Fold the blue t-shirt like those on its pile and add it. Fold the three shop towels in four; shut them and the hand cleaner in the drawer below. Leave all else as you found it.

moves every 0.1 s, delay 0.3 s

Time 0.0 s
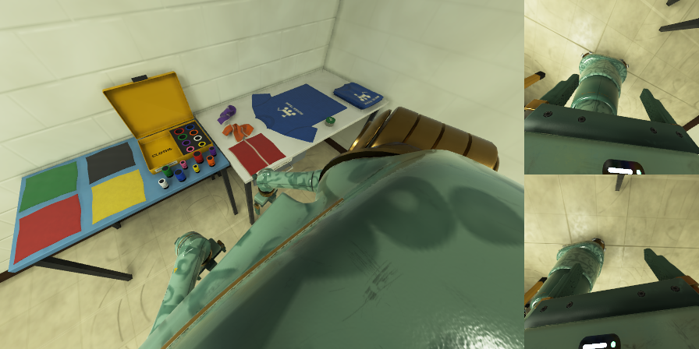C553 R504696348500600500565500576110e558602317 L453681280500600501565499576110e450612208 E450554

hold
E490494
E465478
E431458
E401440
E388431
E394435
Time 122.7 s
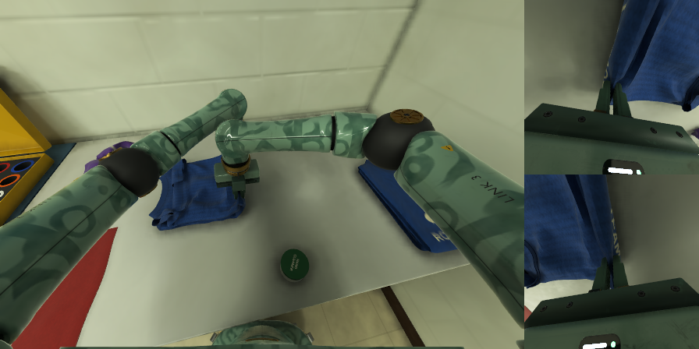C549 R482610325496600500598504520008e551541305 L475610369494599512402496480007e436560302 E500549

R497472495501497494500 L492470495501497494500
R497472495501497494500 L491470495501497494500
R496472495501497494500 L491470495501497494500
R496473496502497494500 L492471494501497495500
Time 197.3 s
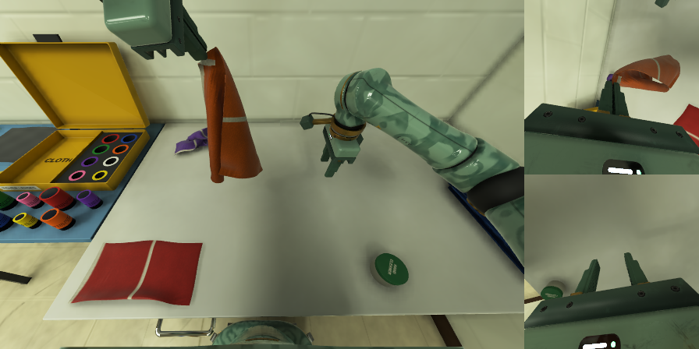C548 R546591335500600510501490600045e601560290 L477521329514569571500571430002e400505285 E500549

hold
hold
hold
hold
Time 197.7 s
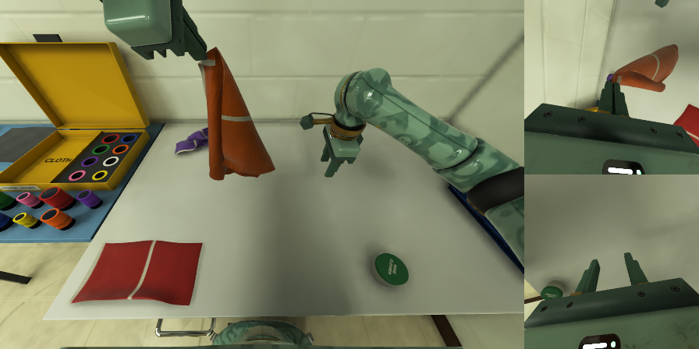C549 R546591335500600510501490600045e601560290 L477521329514569571500571430002e400505285 E500549

hold
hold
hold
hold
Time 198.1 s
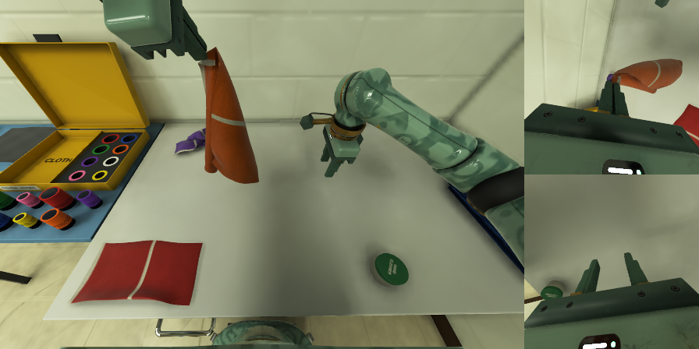C549 R546591335500600510501490600045e601560290 L477521329514569571500571430002e400505285 E500549

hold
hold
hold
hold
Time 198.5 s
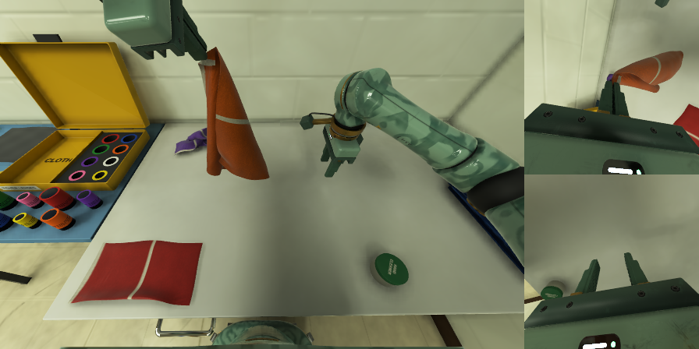C549 R546591335500600510501490600045e601560290 L477521329514569571500571430002e400505285 E500549

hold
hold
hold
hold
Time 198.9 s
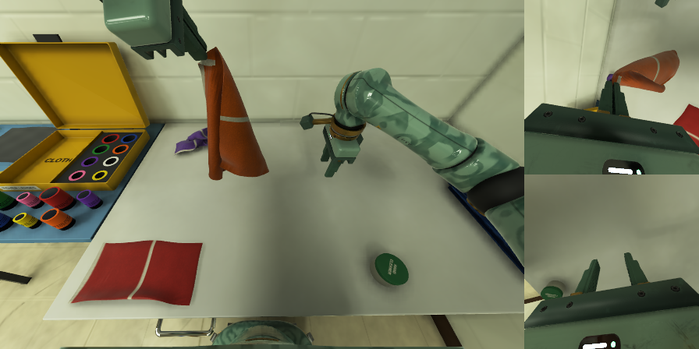C549 R546591335500600510501490600045e601560290 L477521329514569571500571430002e400505285 E500549

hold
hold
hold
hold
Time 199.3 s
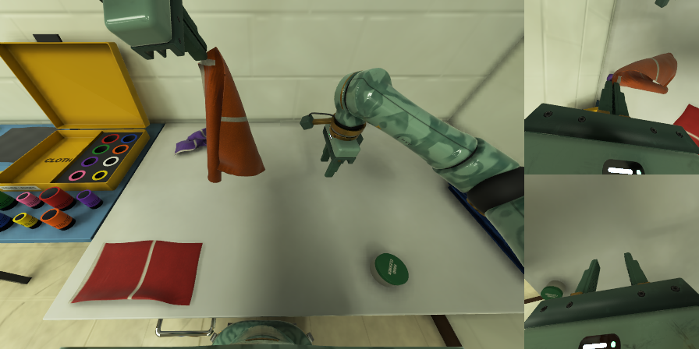C549 R546591335500600510501490600045e601560290 L477521329514569571500571430002e400505285 E500549

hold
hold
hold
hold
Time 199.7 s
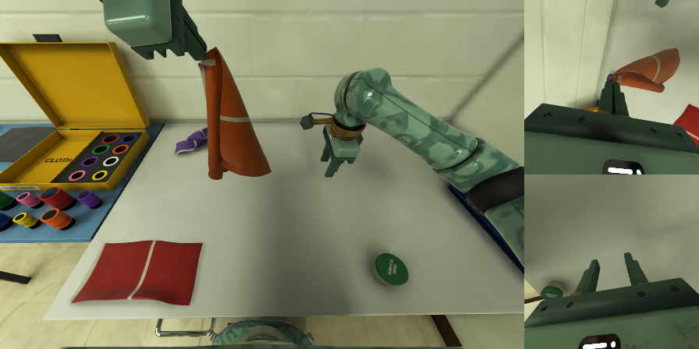C549 R546591335500600510501490600045e601560290 L477521329514569571500571430002e400505285 E500549

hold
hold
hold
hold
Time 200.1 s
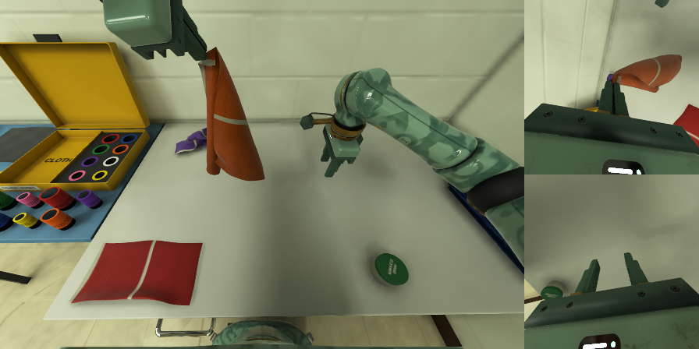C549 R546591335500600510501490600045e601560290 L477521329514569571500571430002e400505285 E500549

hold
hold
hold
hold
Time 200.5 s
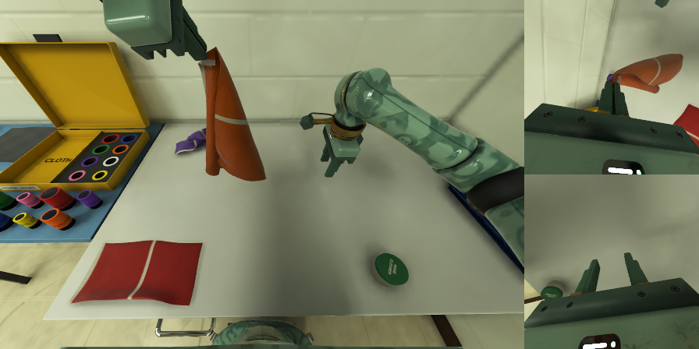C549 R546591335500600510501490600045e601560290 L477521329514569571500571430002e400505285 E500549

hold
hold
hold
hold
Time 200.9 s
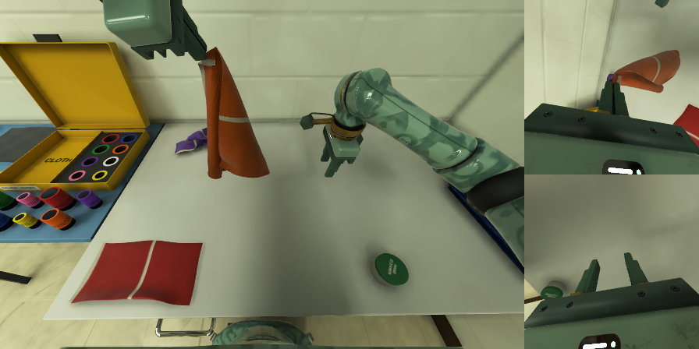C549 R546591335500600510501490600045e601560290 L477521329514569571500571430002e400505285 E500549

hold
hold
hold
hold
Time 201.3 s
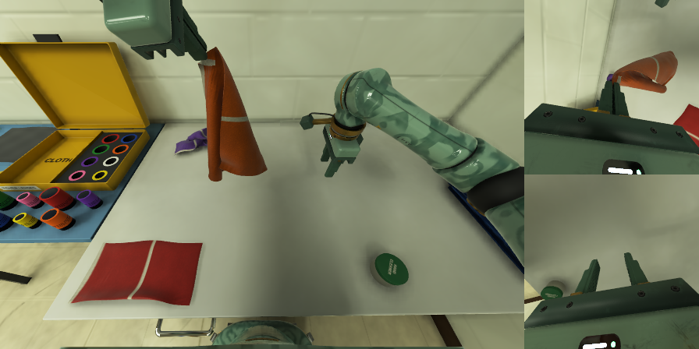C549 R546591335500600510501490600045e601560290 L477521329514569571500571430002e400505285 E500549

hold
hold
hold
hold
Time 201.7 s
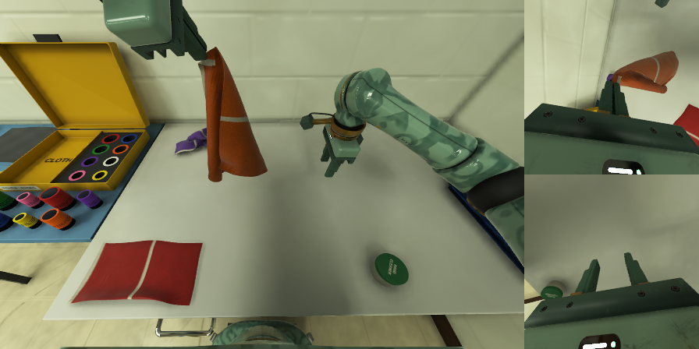C549 R546591335500600510501490600045e601560290 L477521329514569571500571430002e400505285 E500549

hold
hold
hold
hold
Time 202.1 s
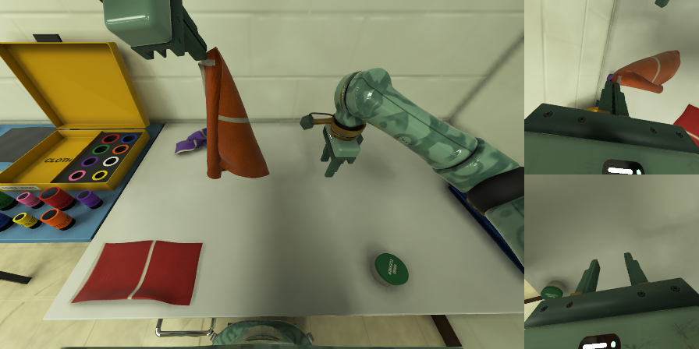C549 R546591335500600510501490600045e601560290 L477521329514569571500571430002e400505285 E500549

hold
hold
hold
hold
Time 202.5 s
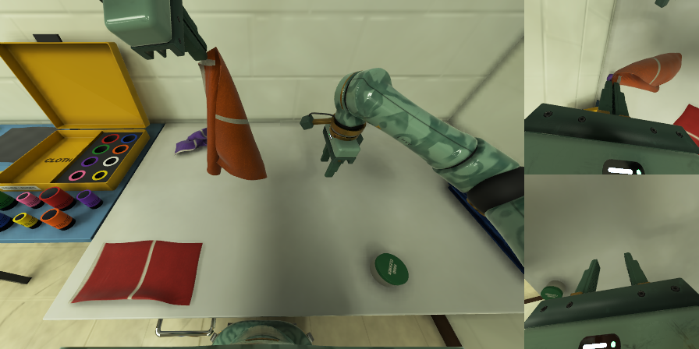C549 R546591335500600510501490600045e601560290 L477521329514569571500571430002e400505285 E500549

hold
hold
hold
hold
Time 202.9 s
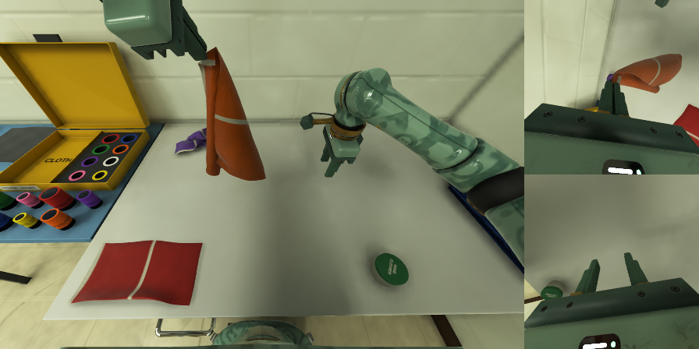C549 R546591335500600510501490600045e601560290 L477521329514569571500571430002e400505285 E500549

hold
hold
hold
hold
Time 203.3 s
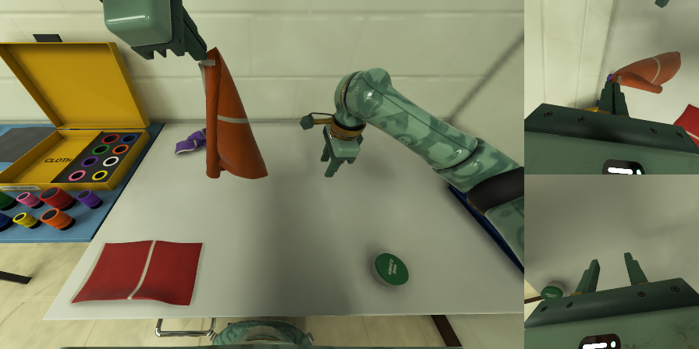C549 R546591335500600510501490600045e601560290 L477521329514569571500571430002e400505285 E500549

R498499499500500502500 L500499500500503500500
R497498499499500505500 L500499501501505500500
R495497500499499507500 L500499501501508500500
R494496500499499509500 L500499501500511500500
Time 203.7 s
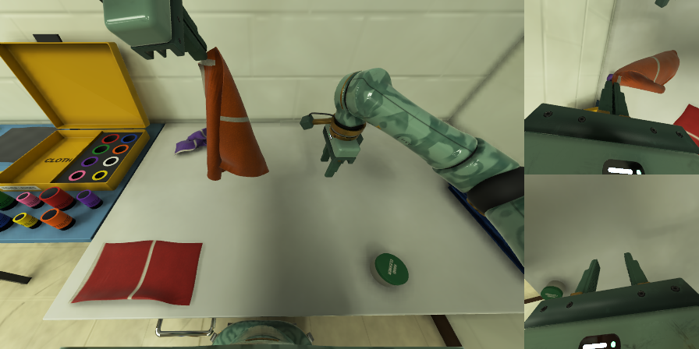C548 R546591335500600510501490600045e601560290 L477521329514569571500571430002e400505285 E500549

R492497500499499510500 L500499501500512500500
R492496500499500511503 L500499502500512499500
R493496500499500511500 L501499501500512499500
R493496499498499511500 L500499501500512500500
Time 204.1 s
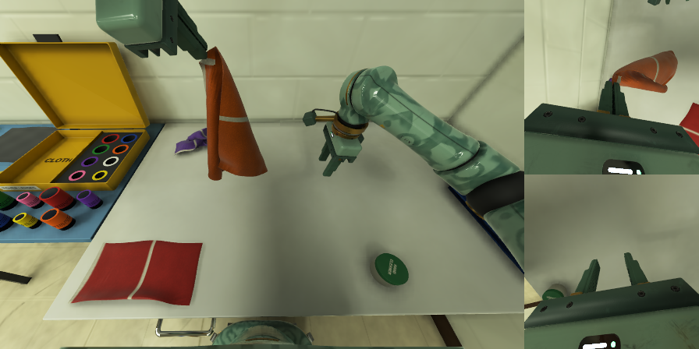C548 R543590335489599508501492600045e602563288 L477520329524569568491571431002e396511286 E500549

R493496499498499510500 L500499501501512500500
R492495500499499510500 L500499501501512500500
R492496500499500510500 L500499501500512500500
R492496499499500511500 L500499501500512500500
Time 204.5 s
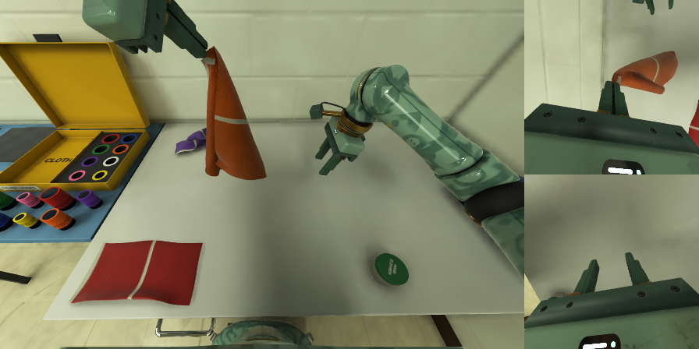C548 R540589335473596506501494600048e603566287 L477520330535569563479571433002e394517287 E500549

R493496499498499511500e498512495 L500500500500512500500
R493495500498499511500e497512496 L500499500500512500500
R493495500499499511500 L500499500500512500500
R493495499499499510500 L500499501500512500500
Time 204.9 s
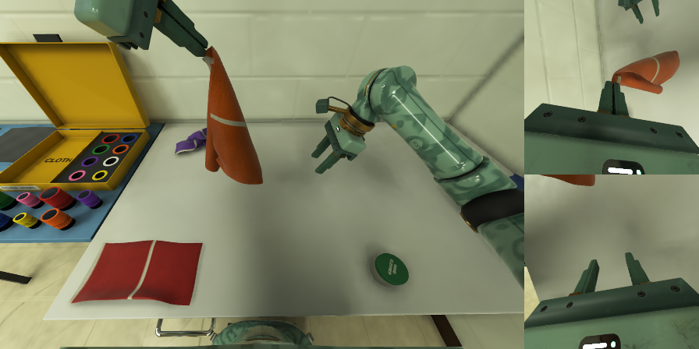C549 R537587335459591504501496600048e603570285 L477520331546569556468572438002e392522287 E500549

R493495499499500510500 L501499500500512500500
R492495500499500510503 L500499500500512500500
R492495500499499511500 L500499500500512500500
R493495500499499511500 L500499500500512500500
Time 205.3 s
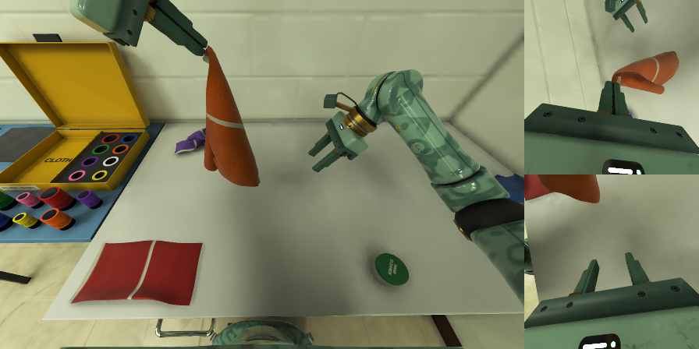C549 R534585335446584501500498600048e602574283 L477520331555569547458571444002e392526288 E500549

R493495500499500511500 L501500500500512500500
R491496500499500511500 L501500500500512500500
R491496501500500511500 L500499500500512500500
R491496501500500511500 L500499499500512499500
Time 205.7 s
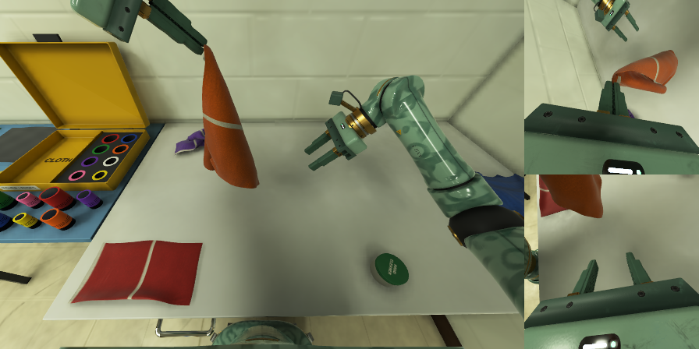C549 R531583335434575500499500600051e601578281 L477519331562569537448571452002e393529289 E500549

R491496501500500511500 L501500499500512499500
R491495500500500511500e490514495 L501500499501512500500
R492496500500500511500 L500500499501512500500
R492496501500500511500 L500499499500512500500
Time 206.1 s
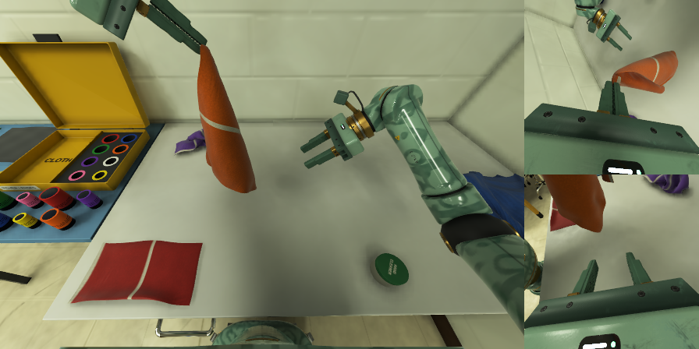C549 R528582336423563499499500600051e598583280 L477519331568569525442572462002e394531291 E500549

R492495501500501511500 L500499499500512500500
R491495501500500511500 L501499499500512500500
R492495501500500511500 L500500499500512500500
R492496500500500511500 L500500499500512500500
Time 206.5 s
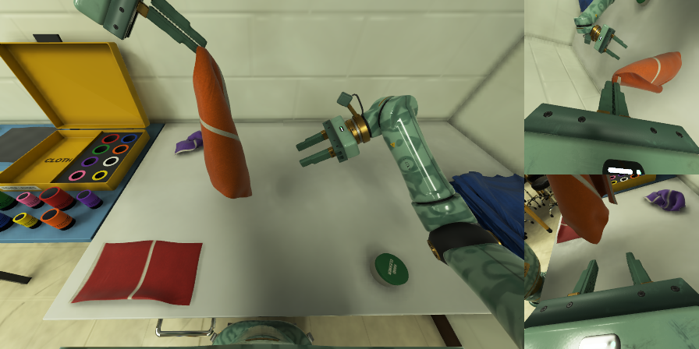C548 R524580337414550499499500600051e594588278 L477520331571569513436572473002e397532293 E500549

R492495501500501511500 L500499500500512500500
R492495501500500511500 L500499499500512501500
R492495501500500511500 L500499499500512501500
R492496500500500511500 L499500499500511500500
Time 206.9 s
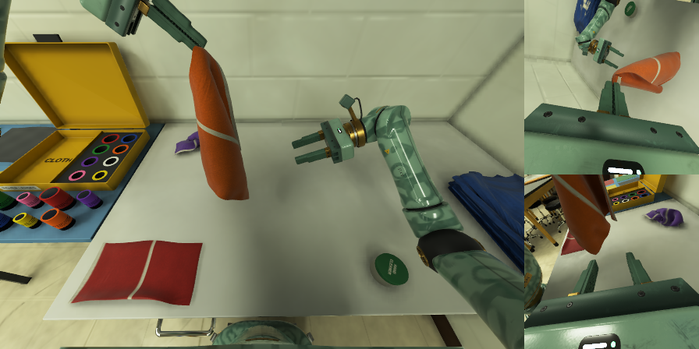C549 R521579337407536499499500600051e590592276 L477520331573569501432572484002e400532294 E500549

R494496500500500509500 L499500499500510500500
R496497500500500506500 L499499499501507500500
R498497500
R499498499500500501500 L501499499500501500500
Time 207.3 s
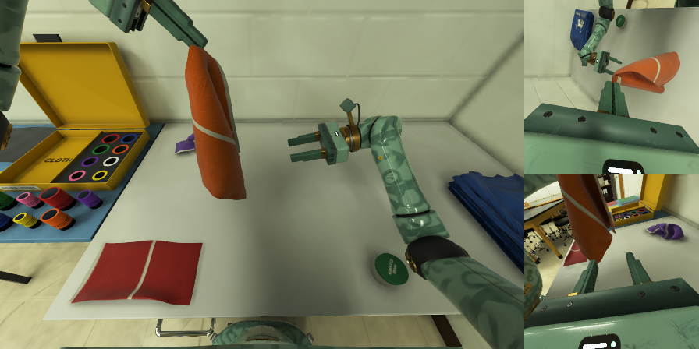C549 R518577338402521500500500600051e586596274 L477520331571569489430572496002e404530296 E500549

hold
hold
hold
hold
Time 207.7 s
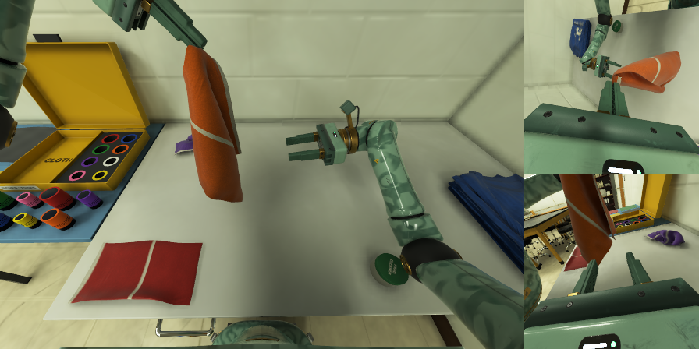C548 R517576338402518499499500600051e585597274 L477520331571569485430571500002e405530297 E500549

hold
hold
hold
hold
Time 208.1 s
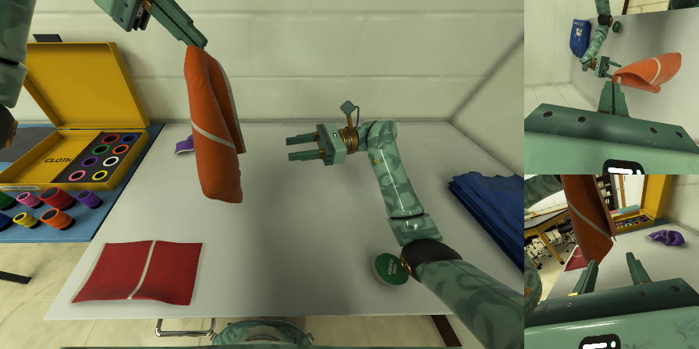C548 R517576338402518499499500600051e585597274 L477520331571569485430571499002e405530297 E500549

hold
hold
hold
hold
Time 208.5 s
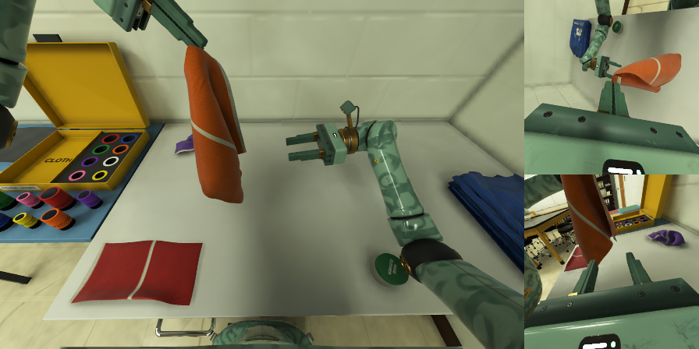C549 R517576338402518499499500600051e585597274 L477520331571569485430571499002e405530297 E500549

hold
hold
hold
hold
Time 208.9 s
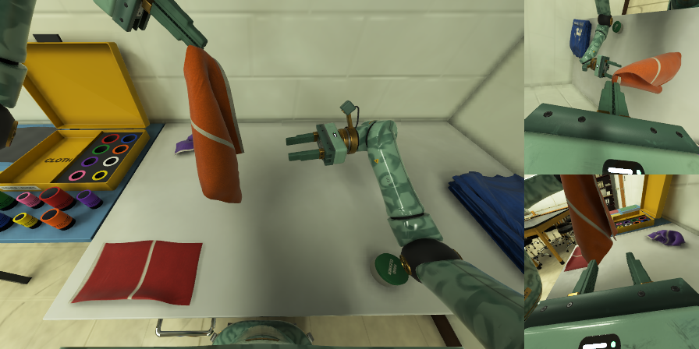C549 R517576338402518499499500600051e585597274 L477520331571569485430571499002e405530297 E500549

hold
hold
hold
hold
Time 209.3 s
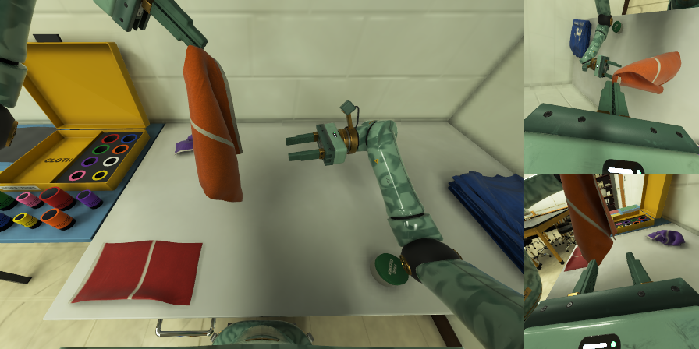C549 R517576338402518499499500600051e585597274 L477520331571569485430571499002e405530297 E500549

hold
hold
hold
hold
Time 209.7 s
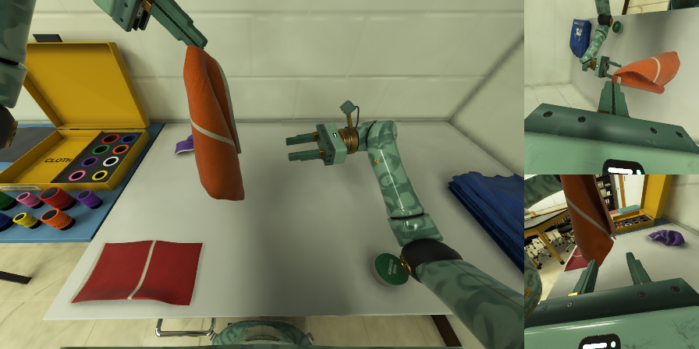C549 R517576338402518499499500600051e585597274 L477520331571569485430571499002e405530297 E500549

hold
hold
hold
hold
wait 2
